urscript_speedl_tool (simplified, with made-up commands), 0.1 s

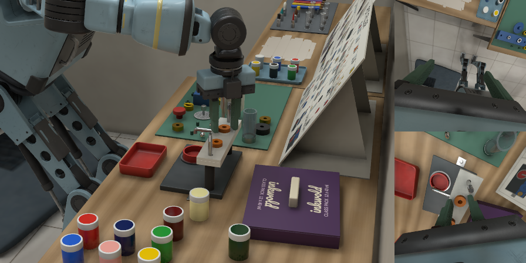R 60 601 1236, 0 100 0, 94 1 33, 34. L 19 347 1951, 0 100 0, -26 0 -96, 110. Camera 703, 0 45 89, 100 -1 0

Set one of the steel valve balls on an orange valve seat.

right: speedl(in_tool([-0.002, -0.002, -0.048, 0.00, 0.00, 0.00]), a=5)
right: rq_move(177)
left: speedl(in_tool([0.000, 0.000, 0.000, 0.00, 0.00, 0.00]), a=5)
left: rq_move(0)
